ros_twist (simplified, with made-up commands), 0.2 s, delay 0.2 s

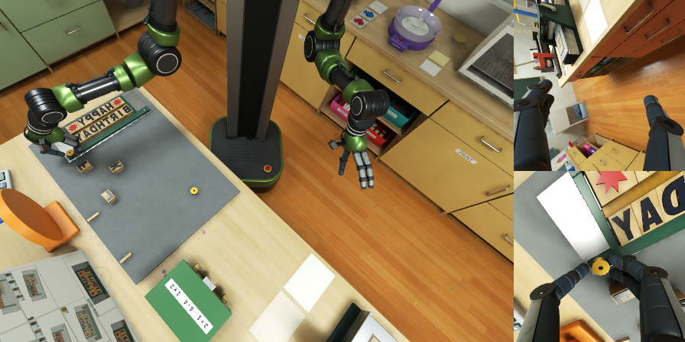R 366 -663 40, -1 2 -100, -33 94 2, 28, tips 0 -23 146, 12 22 147, -12 22 147. L 495 294 176, 77 14 -62, -61 -9 -78, 126, tips 0 75 145, 12 -74 147, -12 -74 147. Base. Camera 793 -92 869, -41 10 -91, 2 99 10

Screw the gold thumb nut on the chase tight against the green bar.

right_twist: {linear: {x: -0.001, y: -0.003, z: -0.008}, angular: {x: 0.00, y: 0.00, z: -0.02}}
right_gripper: {position: 0.019}
right_thumb: {thumb_x: 0.000, thumb_y: 0.025, thumb_z: 0.002}
right_index: {index_x: 0.000, index_y: -0.023, index_z: 0.000}
right_middle: {middle_x: 0.000, middle_y: -0.019, middle_z: 0.000}
left_twist: {linear: {x: 0.000, y: 0.000, z: 0.000}, angular: {x: 0.00, y: 0.00, z: 0.00}}
left_gripper: {position: 0.126}
left_thumb: {thumb_x: 0.000, thumb_y: 0.000, thumb_z: 0.000}
left_index: {index_x: 0.000, index_y: 0.000, index_z: 0.000}
left_middle: {middle_x: 0.000, middle_y: 0.000, middle_z: 0.000}
cmd_vel: {linear: {x: 0.000, y: 0.000}, angular: {z: 0.00}}
